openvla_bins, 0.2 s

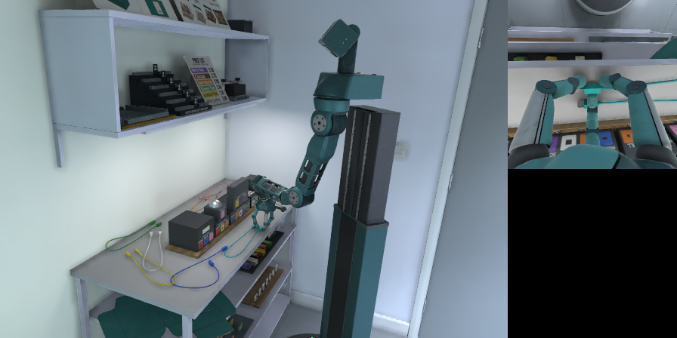R 42 288 1818, -16 96 23, -78 2 -63, 26, tips 0 -20 152, 19 11 152, -19 11 152. Base. Camera 1671, 4 -95 -30

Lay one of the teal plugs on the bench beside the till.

128 128 128 128 128 128 31 128 132 128 124 127 128 134 125 128 128 128 128
